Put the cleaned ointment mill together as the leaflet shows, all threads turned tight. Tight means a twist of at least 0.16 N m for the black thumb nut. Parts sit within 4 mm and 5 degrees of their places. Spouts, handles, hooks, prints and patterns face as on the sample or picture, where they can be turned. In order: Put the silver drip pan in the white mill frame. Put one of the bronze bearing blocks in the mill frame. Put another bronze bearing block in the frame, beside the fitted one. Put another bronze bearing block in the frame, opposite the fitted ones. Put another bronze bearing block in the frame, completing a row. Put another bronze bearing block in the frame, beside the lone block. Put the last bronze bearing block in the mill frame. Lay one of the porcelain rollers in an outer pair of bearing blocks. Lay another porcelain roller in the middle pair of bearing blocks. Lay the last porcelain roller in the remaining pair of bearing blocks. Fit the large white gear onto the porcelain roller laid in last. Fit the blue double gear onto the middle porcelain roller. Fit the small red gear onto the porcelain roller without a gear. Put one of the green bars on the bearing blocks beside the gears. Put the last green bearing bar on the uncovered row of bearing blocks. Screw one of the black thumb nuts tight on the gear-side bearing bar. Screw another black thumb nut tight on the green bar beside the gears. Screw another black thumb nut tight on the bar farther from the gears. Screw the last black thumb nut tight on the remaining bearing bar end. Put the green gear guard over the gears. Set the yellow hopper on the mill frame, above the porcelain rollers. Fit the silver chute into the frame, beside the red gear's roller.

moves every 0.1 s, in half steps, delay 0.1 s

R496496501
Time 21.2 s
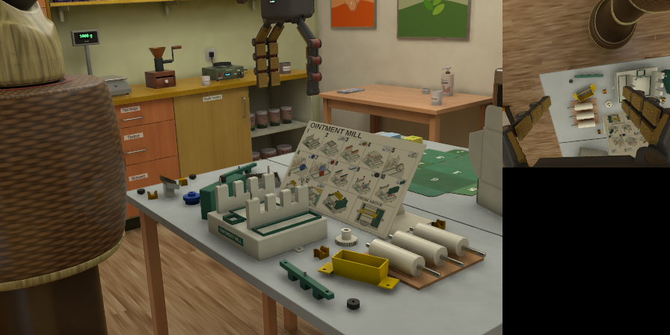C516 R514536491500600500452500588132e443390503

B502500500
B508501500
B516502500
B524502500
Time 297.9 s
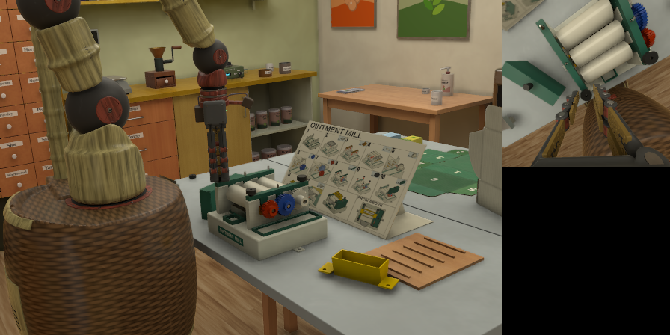C516 R475595575500600500517500402029e426441539

hold
hold
R499498496500500498500
hold
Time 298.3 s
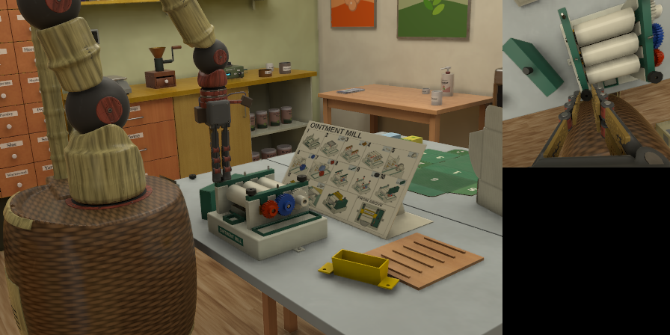C516 R475595575500600500536500407022e426441539

R499498496500500500500
hold
hold
R499498496500546500500
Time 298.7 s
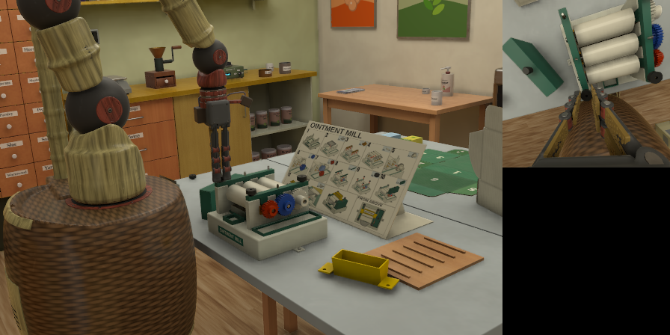C516 R475595575500600500536500407021e426441539

R499498496500592500500
R499498496500610500500
R499498496500610500500
R499498496500610500500
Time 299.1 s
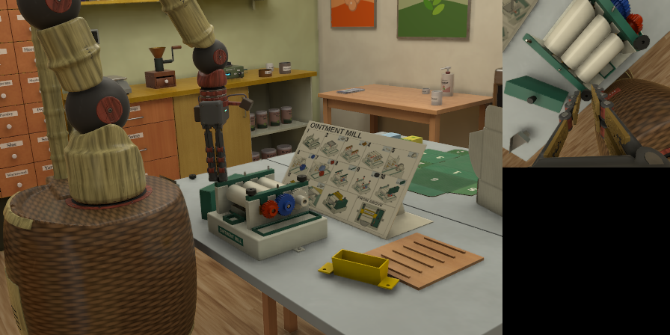C516 R475595575500600500465500406021e426441539

R499496496502612500500
R499496496502612500500
R499496496500612500500
R499496496500612500500
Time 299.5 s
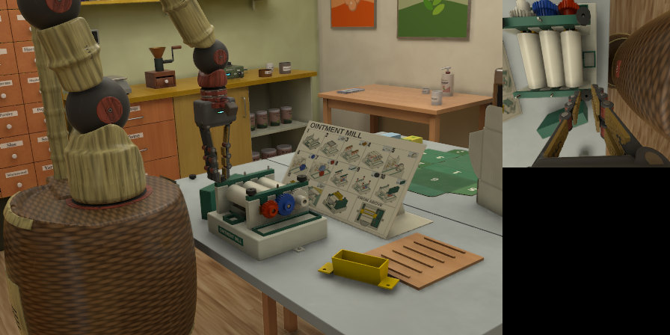C516 R475595575500600500408500462021e426441539

R499496496500612500500
R497496497500610500500
R497496497500610500500
R497496497500610500500
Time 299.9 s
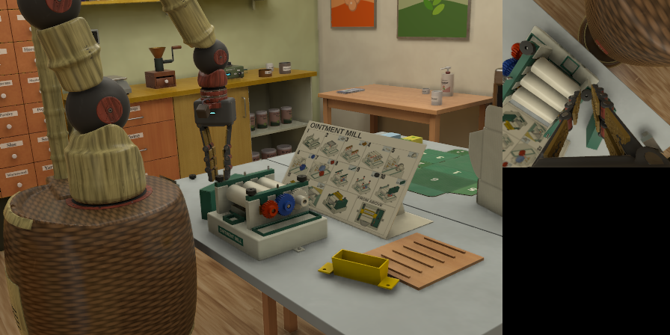C516 R475595575500600500405500532021e426441539

R498496499500610500500
R498496499500610500500
R498496499500610500500
R498496499500610500500
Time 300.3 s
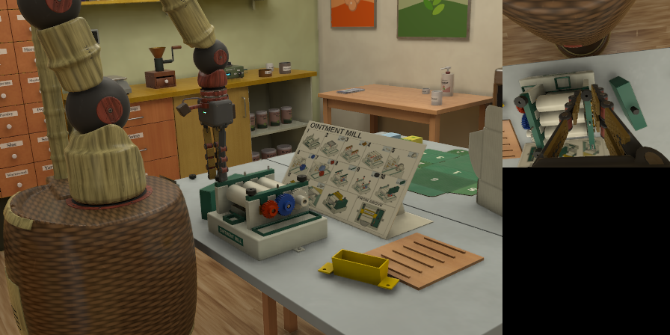C516 R475595575500600500468500595021e426441539

R498496499500610500500
R500496498500610500500
R500496498500610500500
R500496498500610500500
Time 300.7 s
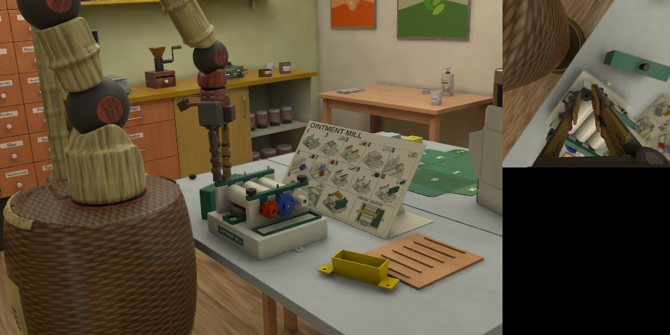C516 R475595575500600500547500588021e426441539

R500496498500610500500
R500496498500610500500
R500496498500610500500
R500496498500610500500
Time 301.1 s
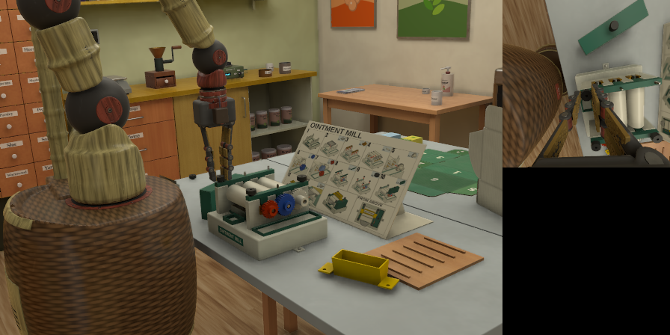C516 R474595575501600500597499526021e426441539

R500496498500610500500
R500496498500610500500
R501496498500602500510
R501496498500564500508
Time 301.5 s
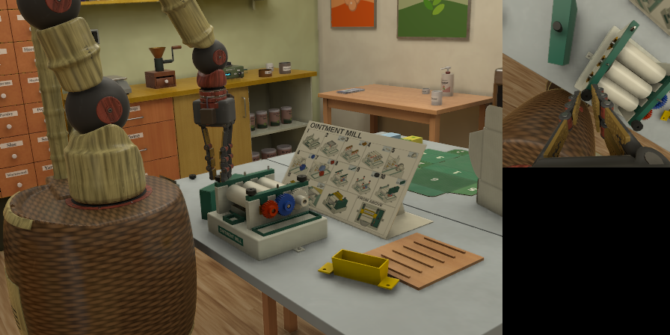C516 R474595575501600500590499456021e426441539

R501496498502524500500
hold
R499496496500492500500
R497498497500456500500
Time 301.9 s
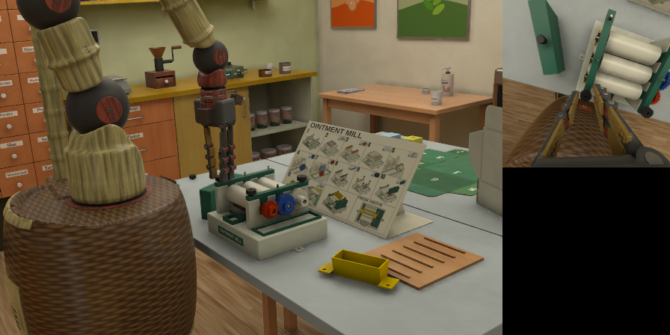C516 R475595575501600500581500442029e426441538

R498498499500418500500
R498498499500400500500
R500496498500398500500
R499496496500398500500
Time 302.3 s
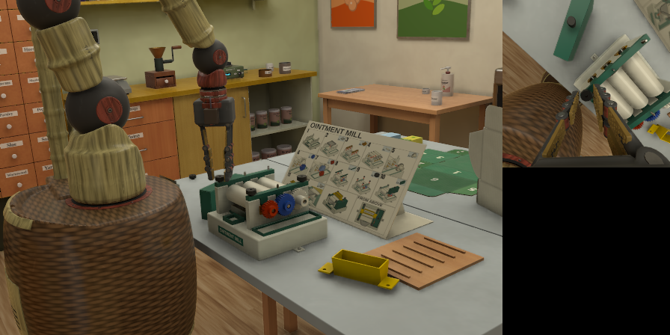C516 R475595575500600500600500495029e426441539

R500498498500396500500
R500498498500396500500
R500498498500396500500
R499496496500396500500
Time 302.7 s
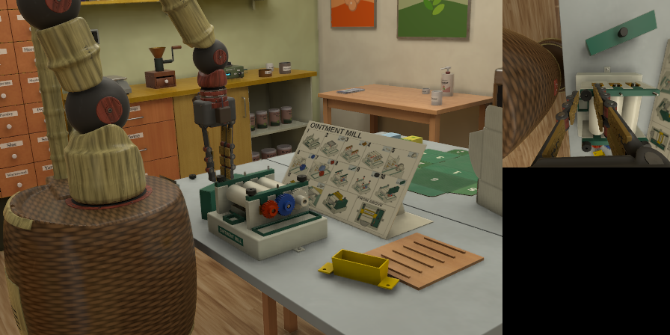C516 R475595575500600500575500566029e426441539

R499496496500396500500
R500498498500396500500
R500498498500396500500
R500498498500396500500
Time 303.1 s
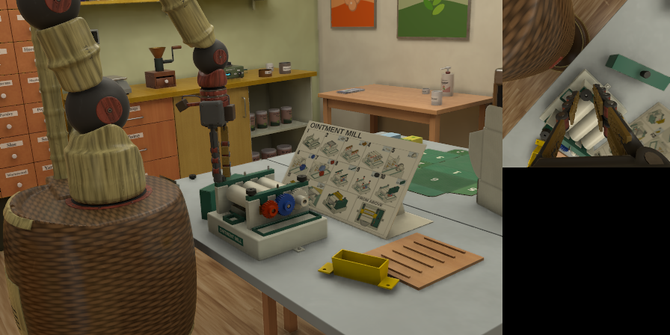C516 R475595575500600500507500600029e426441539

R500496498500398500500
R499498496500398500500
R499498496500396500500
R500498498500396500500
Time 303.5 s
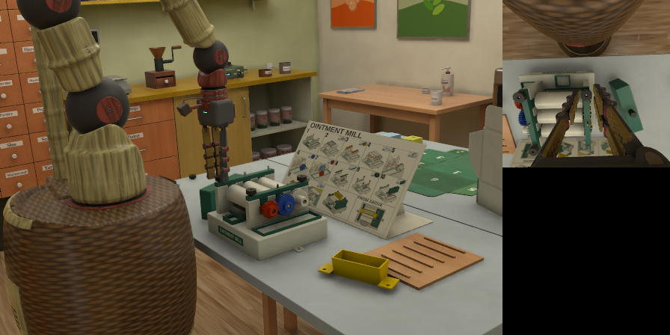C516 R475595575500600500429500570029e426441539

R500496498500396500500
R500496498500396500500
R498498499500396500500
R498498499502396500500
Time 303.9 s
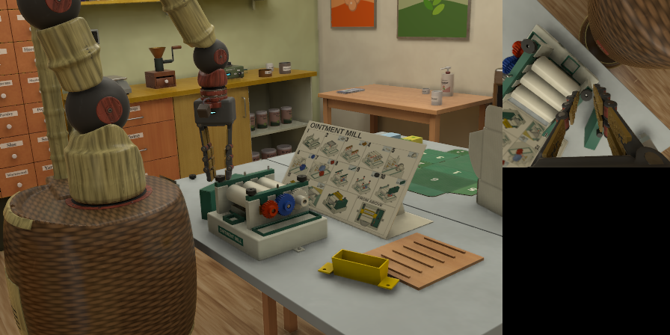C516 R475595575500600500400500510029e426441539

R499498496502396500500
R499496496500396500500
R500496498500396498500
R500498500500398498500
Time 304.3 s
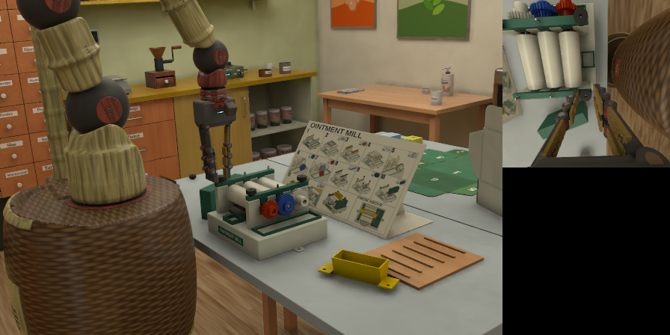C516 R475595575500600500428500430029e426441539

R500498498500404500482
R500498498500440500500
R499496496500478500500
hold
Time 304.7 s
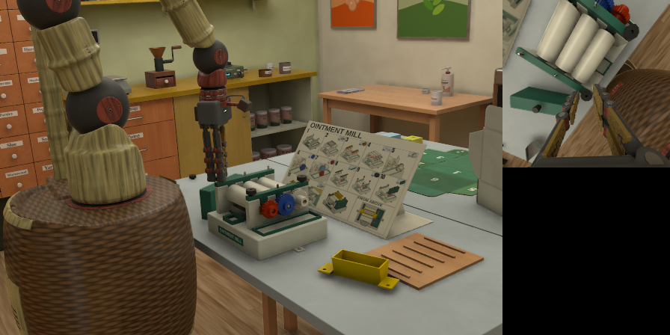C516 R475595575500600500467500406024e426441539

R500498498
hold
hold
hold
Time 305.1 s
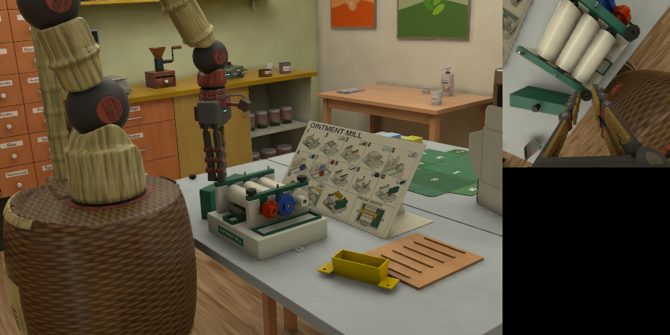C516 R475595575500600500467500406022e426441539

hold
hold
R500498498500546500500
R500498498500594500500
R499498496500612500500
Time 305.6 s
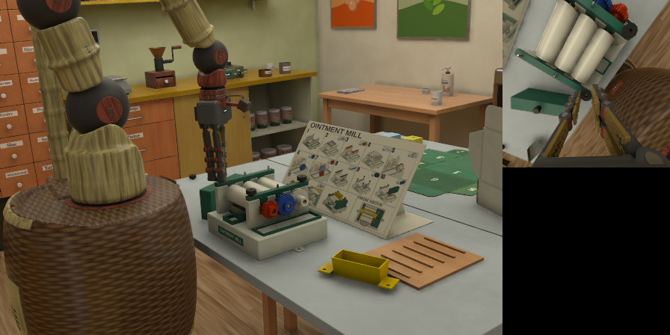C516 R475595575500600500446500416021e426441539

R499498496502612500500
R499498496502612500500
R499498496500612500500
R499498496500612500500
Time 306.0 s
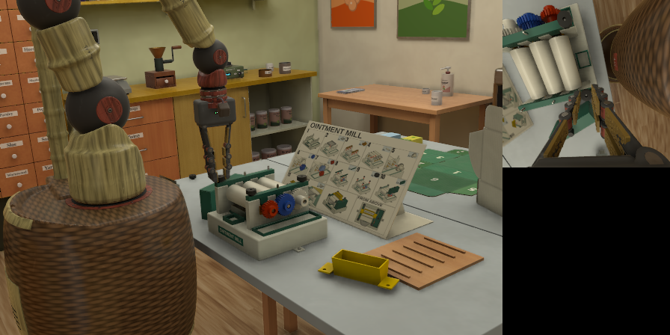C516 R475595575500600500404500473021e426441539

R499496496500612500500
R500496498500612500500
R500496498500612500500
R500496498500612500500
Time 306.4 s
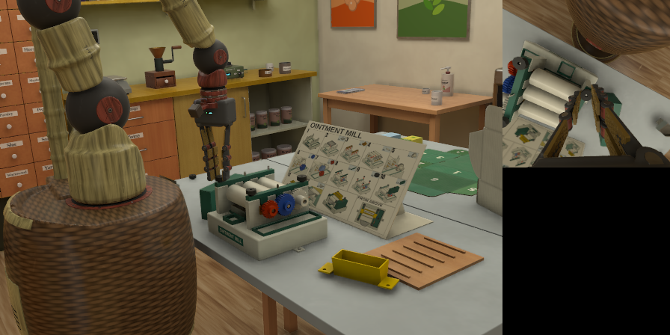C516 R475595575500600500421500562021e426441539

R500496498502612500500
R500496498502612500500
R500496498500612500500
R500496498500612500500
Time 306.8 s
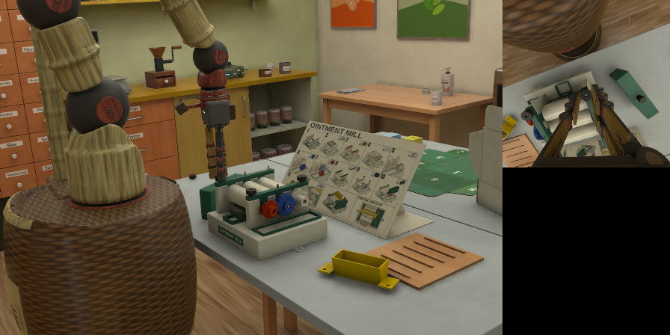C516 R475595575500600500482500598021e426441539

R500496498500614500500
R500496498500614500500
R500496498502612500500
R500496498500612500500
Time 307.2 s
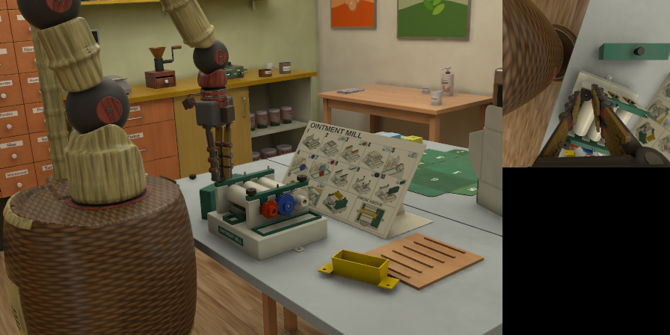C516 R475595575500600500562500579021e427441539

R500496498500608500500
R500498498500480500500
hold
hold
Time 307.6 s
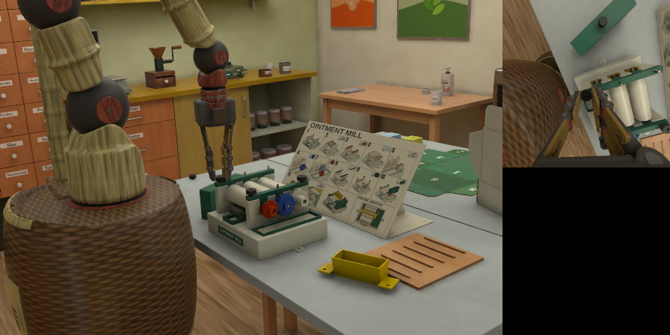C516 R475595575500600500587500549021e427441539

hold
hold
R499498496500532500500
R499498496500558500500
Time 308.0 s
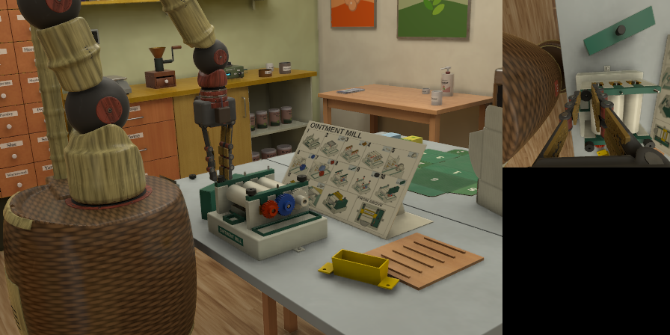C516 R475595575500600500585500553021e427441539

R499498496500544500500
R499498496500518500500
hold
hold
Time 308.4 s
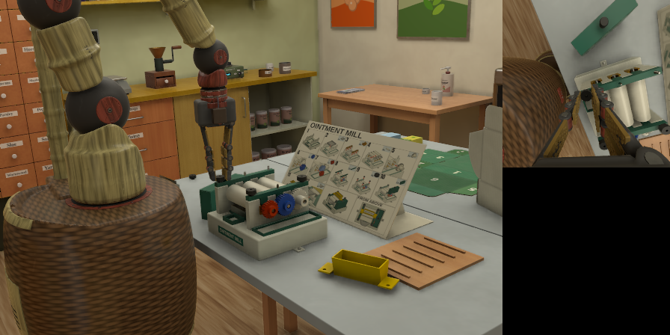C516 R475595575500600500595500530021e427441539

R499498496500502500513
hold
hold
hold
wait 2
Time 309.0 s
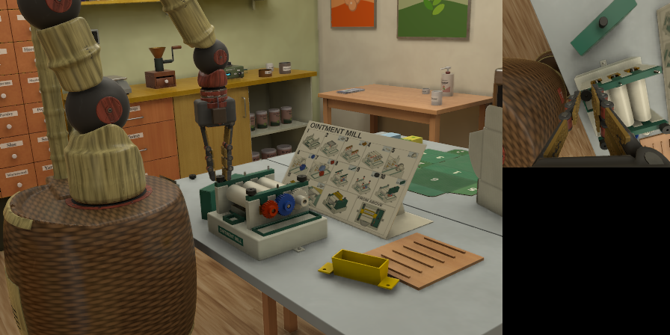C516 R475595575500600500596500530026e427441539

hold
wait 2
R500496498
hold
hold
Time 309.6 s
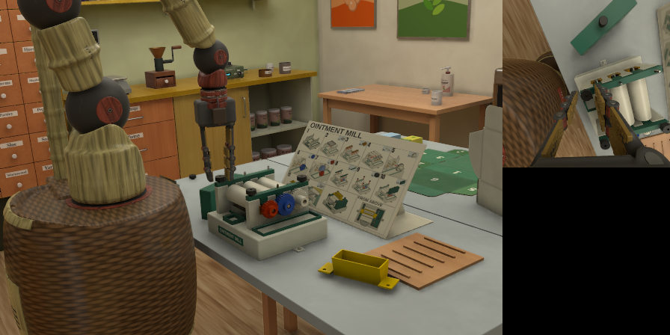C516 R475595575500600500596500529034e427441539

hold
R500498498500460500500
R500498498500420500500
R500498498502404500500
R500498498502404500500
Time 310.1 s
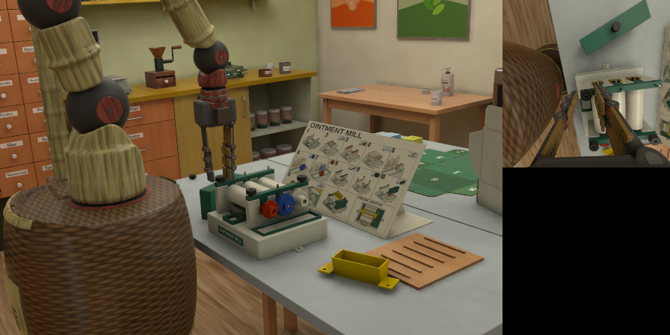C516 R475595575500600499578500562034e427441539

R499496496500404500500
R500492498500410500500
R498476500500440500500
R496460507500472500500
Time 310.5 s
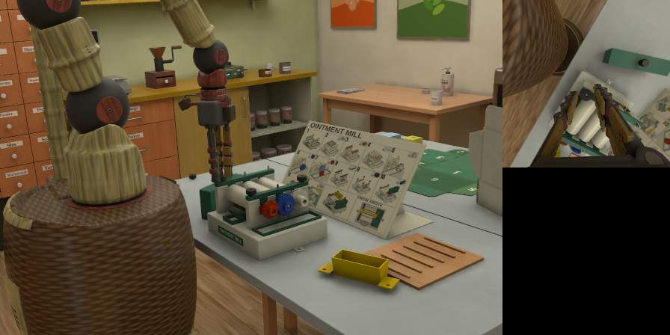C516 R475595575500600500528500596034e426441539

R488460538500478500500
R479472570500470500500
R475490588500464502500
R476500592500464502500
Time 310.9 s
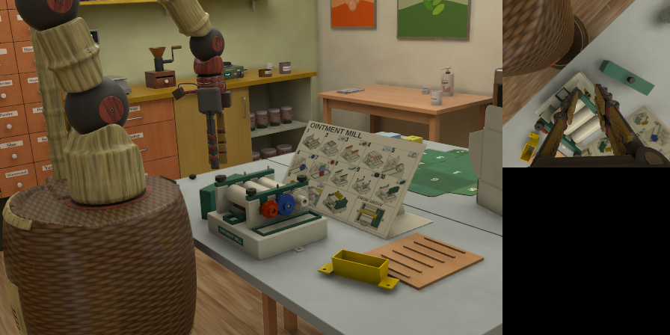C516 R472588583501600499506501600034e423439537

R474508592502464501500
R472510591502462501500
R471512589502462501500
R474514590502462501500
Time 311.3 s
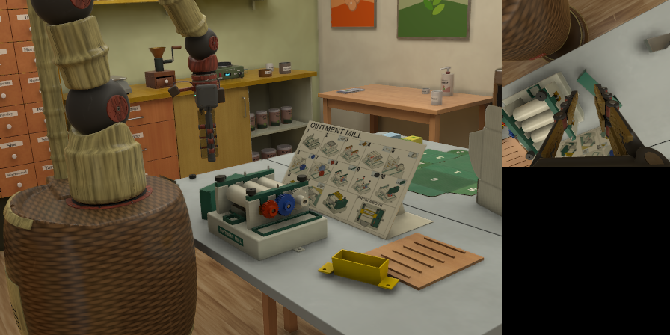C516 R467589604501600499478501598034e428441548

R474516590502464501500
R474518590502464501500
R474520590502462501500
R475520588502462501500
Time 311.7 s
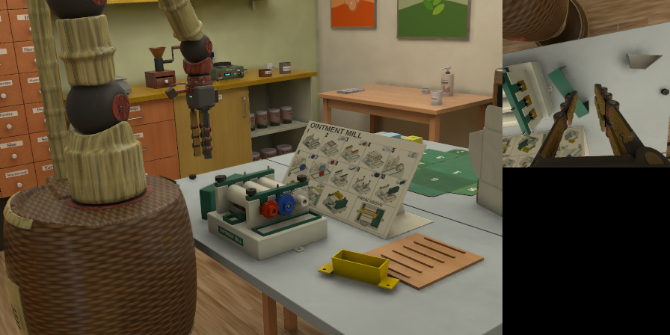C516 R461593626500600499449501586034e433446566

R475520588504462499500
R475522588504464499500
R473524588502464501500
R475524588502462501500
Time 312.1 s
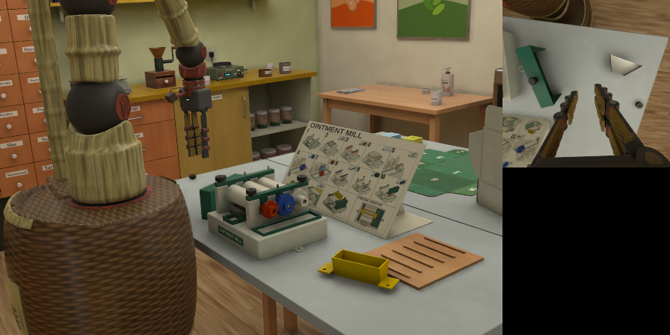C516 R456598645501600499427501569034e433452581

R478526589502462501500
R475526588502462500500
R475528586502462500500
R475530586502464501500
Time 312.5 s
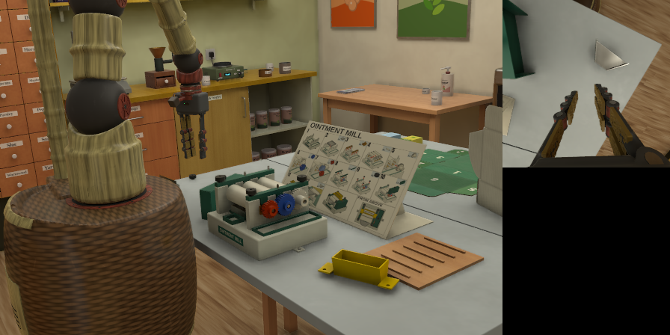C516 R451604662501600499413501548034e433458592

R476534583502464501500
R478536583504464499500
R478540575504464499500
R482542564502468501500
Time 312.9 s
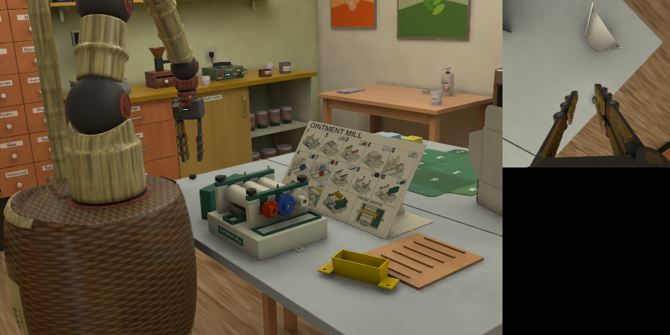C516 R446611681501600499403501523034e432469606

R490538543502476501500
R495532524502484500500
R497518507502492500500
hold
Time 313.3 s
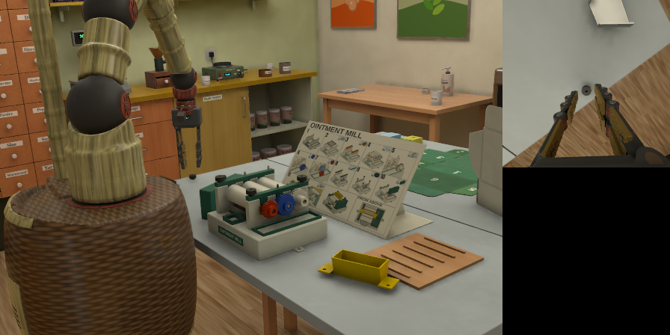C516 R443620692501600499400501504034e431478615

R500496498
hold
R500500498
R501510498
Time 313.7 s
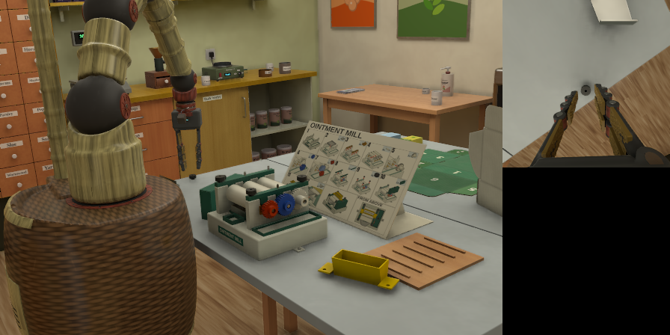C516 R443621692501600500400501503034e431479616

R501520498
R501524498
R500522498502500500476
R500516498
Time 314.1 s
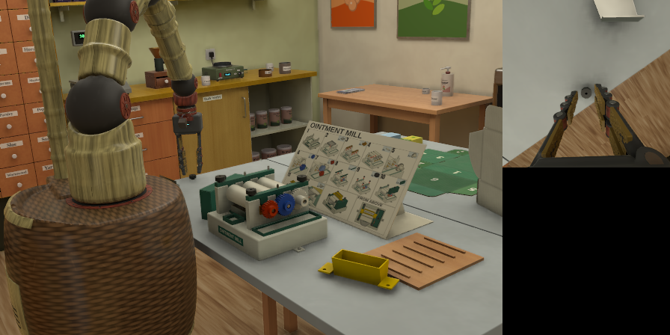C516 R443626692500600500400500503034e432482618

R500512498
hold
R500500498
hold
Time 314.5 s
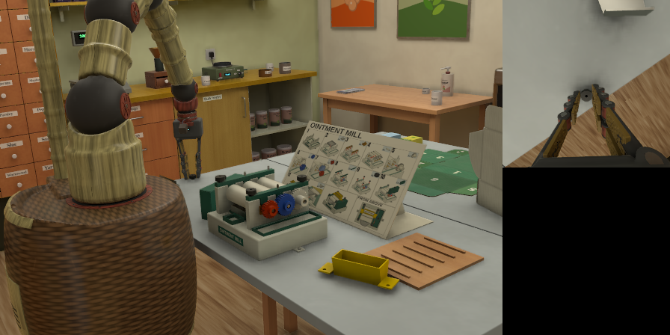C516 R443629692501600500400501503022e432484619

hold
hold
hold
R501476494500496500500
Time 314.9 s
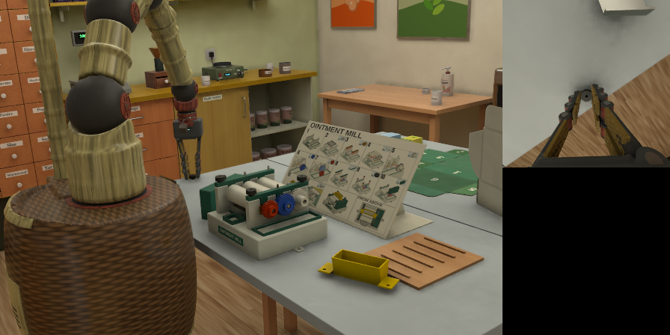C516 R443629692501600500400501503021e432484619

R504456489500490500500
R516442472500480500500
R528444451500468500500
R536448440500464500500
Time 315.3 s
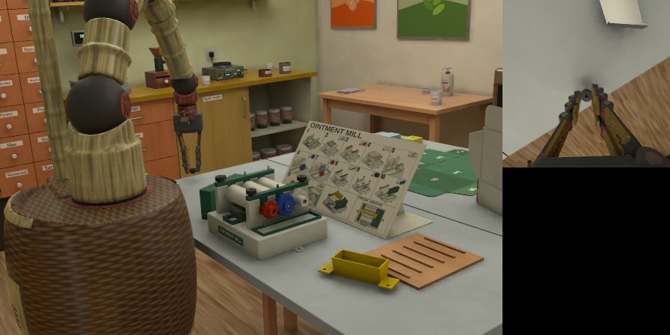C516 R445622689501600501400501495021e432478615

R540454435498464500500
R540460435498462500500
R542462435498462499500
R542464433498462499500
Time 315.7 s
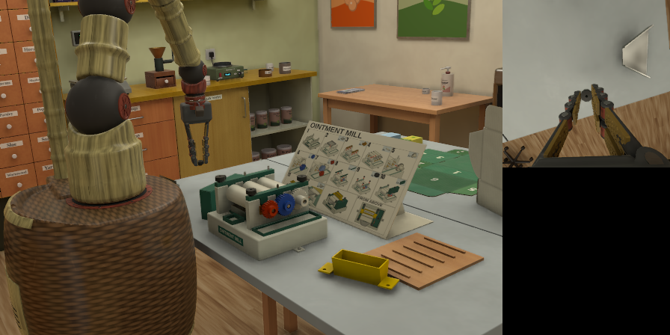C516 R454611675500600501406500465021e436466601

R542464431498462499500
R541466429500462500500
R543468430500464500500
R543468430498464499500
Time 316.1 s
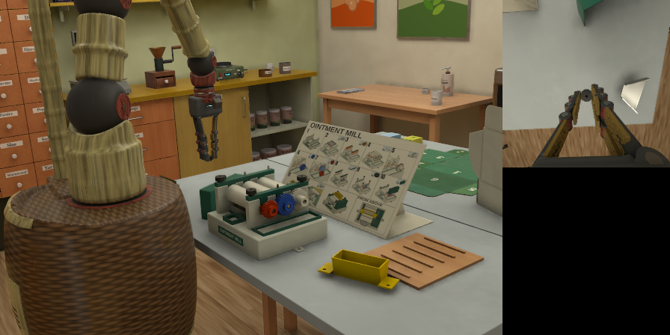C516 R462605662500600501418501443021e439460592

R543468430498462499500
R543470430498462499500
R543472428500462498500
R543472428500462498500
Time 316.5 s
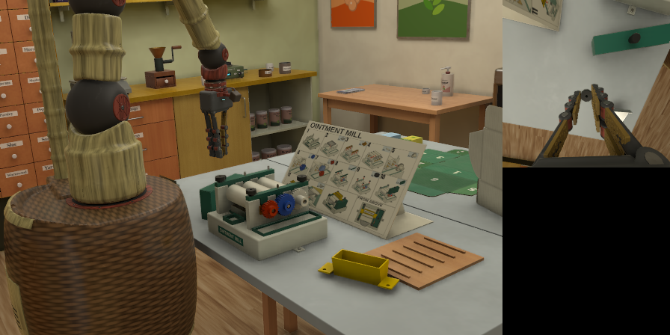C516 R472599647500600501437500422021e441454581

R545472428498464500500
R545474428498464500500
R545476430500462498500
R545476428500462498500
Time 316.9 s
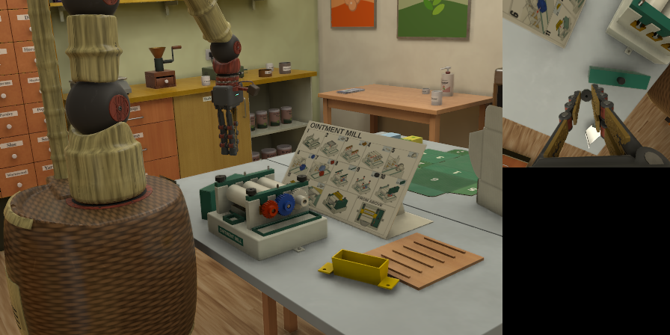C516 R481594632499600501461500408021e443449570

R545476428498462499500
R545480428498462499500
R545482428498462499500
R547484428500464498500
